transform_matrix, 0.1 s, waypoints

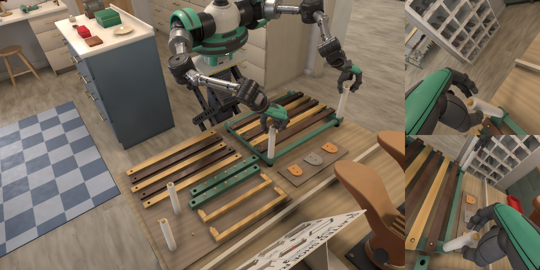R 637 -211 190, -1 0 -100, 29 96 0, 32, tips 15 24 124, 24 70 125, 6 71 125, -10 40 66, -21 40 59. L 642 190 192, 0 1 -100, -38 -92 -1, 31, tips 15 -24 124, 24 -71 125, 6 -70 125, -10 -41 66, -22 -39 59. Base. Camera 1184 -773 839, -68 35 -65, 53 84 -11
right matrix: -0.957 0.289 -0.010 0.637 0.289 0.957 0.001 -0.211 0.010 -0.002 -1.000 0.190; gripper: 0.032; thumb: 0.015 0.024 0.124; index: 0.024 0.070 0.125; middle: 0.006 0.071 0.125; ring: -0.010 0.040 0.066; little: -0.021 0.040 0.059
left matrix: 0.924 -0.382 0.003 0.642 -0.382 -0.924 0.009 0.190 -0.001 -0.010 -1.000 0.192; gripper: 0.031; thumb: 0.015 -0.024 0.124; index: 0.024 -0.071 0.125; middle: 0.006 -0.070 0.125; ring: -0.010 -0.041 0.066; little: -0.022 -0.039 0.059
base: 0.000 0.000 0.000

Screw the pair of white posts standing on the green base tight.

right matrix: -1.000 0.029 -0.012 0.636 0.029 1.000 0.000 -0.210 0.012 0.000 -1.000 0.190; ring: -0.010 0.041 0.065; little: -0.021 0.039 0.059
left matrix: 0.992 -0.126 -0.002 0.640 -0.126 -0.992 0.006 0.188 -0.002 -0.006 -1.000 0.191; thumb: 0.015 -0.023 0.124; index: 0.024 -0.070 0.125; middle: 0.006 -0.069 0.125; little: -0.021 -0.039 0.059
base: 0.000 0.001 0.000
